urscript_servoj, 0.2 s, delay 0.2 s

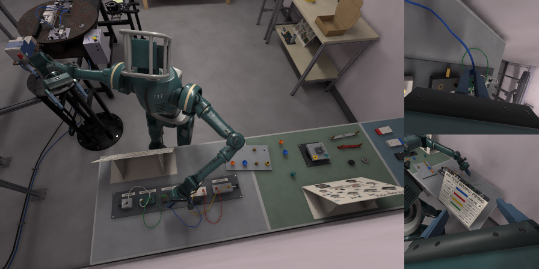R joints 62 79 -8 116 -49 87 -36, 330 -261 1361, 35 74 -58, 93 -19 32, 110. L joints 70 68 -83 98 86 -37 64, 553 291 998, 54 -40 -74, 38 -67 64, 12. Torso joints 480. Base. Camera 665 489 2099, -46 -15 -88, -36 93 3
servoj([1.0857, 1.3758, -0.1377, 2.0194, -0.8514, 1.5257, -0.6196]) # right
rq_move(0) # right
servoj([1.2156, 1.1829, -1.4517, 1.7170, 1.5064, -0.6481, 1.1092]) # left
rq_move(227) # left
set_torso([0.480])
set_base([0.000, 0.000, 0.0000])

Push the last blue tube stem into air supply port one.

servoj([1.2197, 1.2572, -1.4715, 1.8868, 1.2961, -0.6416, 0.8981]) # left
rq_move(255) # left
set_base([0.000, 0.000, -0.0004])
